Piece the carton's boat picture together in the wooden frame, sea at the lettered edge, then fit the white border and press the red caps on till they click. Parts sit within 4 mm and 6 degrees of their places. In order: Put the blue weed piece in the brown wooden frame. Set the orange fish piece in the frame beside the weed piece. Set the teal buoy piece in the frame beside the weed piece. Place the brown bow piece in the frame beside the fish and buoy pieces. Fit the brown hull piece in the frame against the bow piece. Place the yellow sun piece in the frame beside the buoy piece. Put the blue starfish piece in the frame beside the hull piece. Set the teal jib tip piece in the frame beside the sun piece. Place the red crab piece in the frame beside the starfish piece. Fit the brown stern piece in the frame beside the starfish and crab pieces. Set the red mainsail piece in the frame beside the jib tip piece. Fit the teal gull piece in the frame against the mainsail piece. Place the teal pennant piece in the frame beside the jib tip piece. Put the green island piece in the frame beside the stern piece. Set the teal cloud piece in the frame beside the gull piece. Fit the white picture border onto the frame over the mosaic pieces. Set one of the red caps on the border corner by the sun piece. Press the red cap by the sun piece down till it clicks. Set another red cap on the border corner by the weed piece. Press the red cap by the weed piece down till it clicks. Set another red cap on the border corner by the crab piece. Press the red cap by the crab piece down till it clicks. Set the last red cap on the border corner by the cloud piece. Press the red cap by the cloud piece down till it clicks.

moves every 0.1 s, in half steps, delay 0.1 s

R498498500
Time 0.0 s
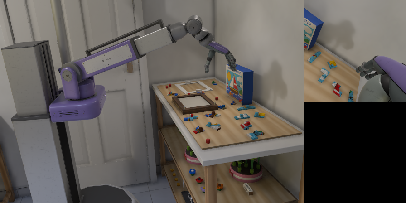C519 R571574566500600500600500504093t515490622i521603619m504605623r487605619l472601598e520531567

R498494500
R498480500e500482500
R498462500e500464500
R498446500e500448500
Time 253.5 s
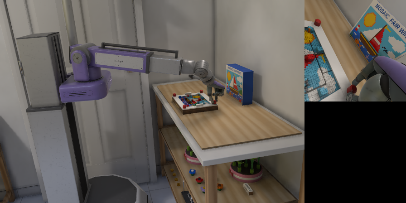C519 R575629618500600500576500565001t515535621i516568623m507533575r492529570l483531562e531575603

Rt500491500i500506500m500501503r500501503l500500502
Rt500491500m500503505r500502505l499501505
Rt500493500i499502500m500503505
Ri499500500m500501503r500501503l500501504
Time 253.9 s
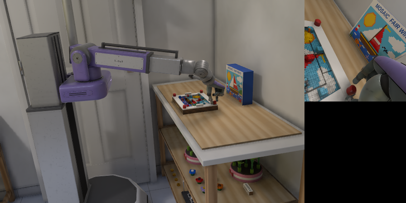C519 R575629618500600500576500565013t515526622i516573623m507535579r492530574l482531565e531575603

Ri499499500m500501503r500501503l500501505
Ri500498500l500501502
Rm500501503l500501502
Rl500500502
hold
Rm500500502l500500501
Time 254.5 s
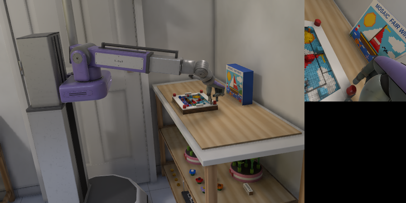C519 R575629618500600500576500565015t515524621i515572623m507536585r492532578l482532570e531575603

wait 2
R498486500m499500501
R500478500
R504476504m500500501
R511482509
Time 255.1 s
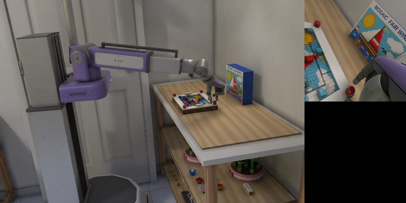C519 R575627618500600500576500565015t515524621i515572623m506536586r492532578l482532570e532573603

R526490519
R536496523
R528508519
R509516509
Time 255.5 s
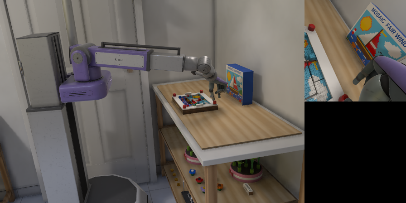C519 R580625622500600500576500565015t515524621i515572623m507536587r492532578l482532570e537572606

R500520502
R498524500
R500524498t501498501
Rt501498502
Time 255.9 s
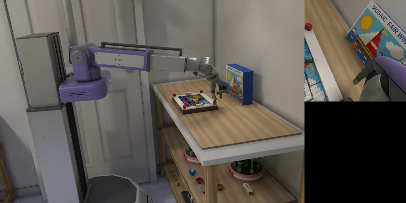C519 R581627623500600500576500564014t515524620i515572623m507536587r492532578l482532570e538573606

Rt501497503
R500520500
Rt500496504
R500514500t501488503i500507500
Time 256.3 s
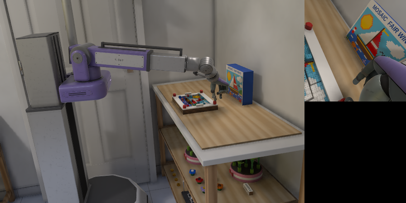C519 R581627623499600499576501564013t515525620i515572623m507536587r492532578l482532570e538573606

R500500500t501482503i500510500
R488476497t501479502i500509500
R463446490t501479501
R437418486t500495499
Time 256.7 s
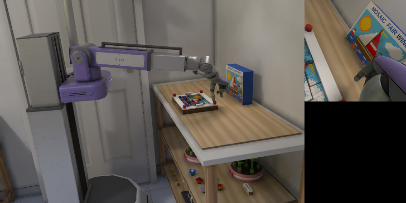C519 R580624623499600500576501565035t516509623i515581623m507536587r492532578l482532570e537572606

R419404484t500505499
R415404484t499507499
R417410484t500505499
R433428488
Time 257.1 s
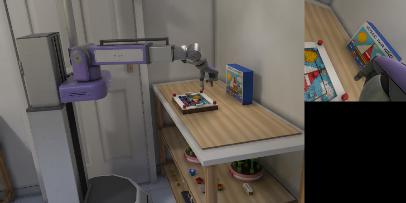C519 R563604620501600500576499564033t515511622i515582623m507536587r492532578l482532570e519554604

R453450490t500501500
R474472494
hold
hold
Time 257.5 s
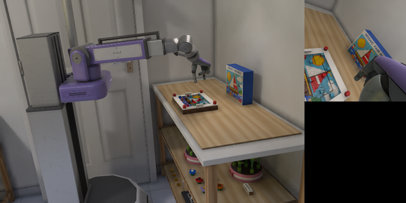C519 R556597618500600500576500565032t515512622i515582623m507536587r492532578l482532570e513549604

hold
hold
hold
hold
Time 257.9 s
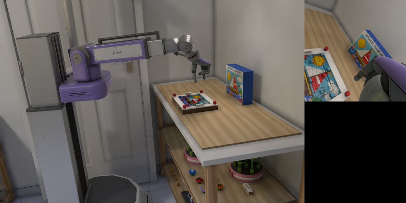C519 R556597618500600500576500565032t515512622i515582623m507536587r492532578l482532570e513549604

R498498498
hold
hold
hold
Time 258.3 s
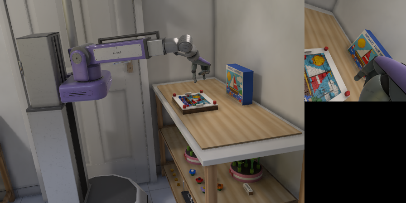C519 R556597618500600500576500565032t515512622i515582623m507536587r492532578l482532570e513549603

done
